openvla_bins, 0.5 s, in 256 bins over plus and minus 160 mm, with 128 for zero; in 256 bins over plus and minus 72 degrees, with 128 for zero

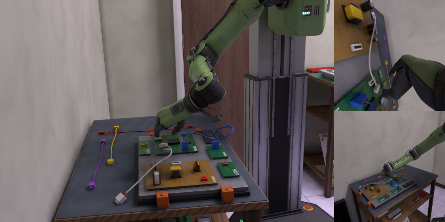R -3 73 1191, -22 56 80, -93 14 -35, 27, tips 15 18 124, 15 76 125, 7 44 74, -10 40 66. Base. Camera 1271, -5 -96 -27

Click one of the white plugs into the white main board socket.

129 129 129 131 129 126 70 128 128 128 128 128 128 128 128 128 128 128 128 128 128 128
